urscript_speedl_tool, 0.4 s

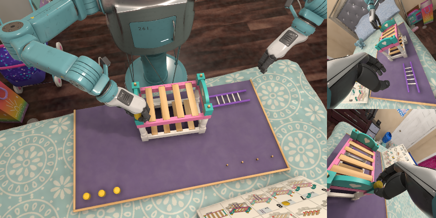R -105 633 296, 0 100 -1, 94 -1 -33, 16, tips 15 31 124, 24 63 125, 6 60 125. L 334 612 469, 1 100 0, 76 0 65, 26, tips 15 -26 124, 24 -67 126, 6 -67 125. Base. Camera 876, -3 89 45, 100 3 0

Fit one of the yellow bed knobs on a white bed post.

speedl(in_tool([0.000, 0.000, 0.000, 0.00, 0.00, 0.00]), a=5) # right
rq_move(208) # right
set_thumb([-0.001, -0.019, 0.004]) # right
set_index([0.001, 0.012, 0.002]) # right
set_middle([0.000, 0.010, 0.002]) # right
speedl(in_tool([0.000, 0.000, 0.000, 0.00, 0.00, 0.00]), a=5) # left
rq_move(185) # left
set_thumb([0.000, 0.000, 0.000]) # left
set_index([0.000, 0.000, 0.000]) # left
set_middle([0.000, 0.000, 0.000]) # left
set_base([0.000, 0.000, 0.000])
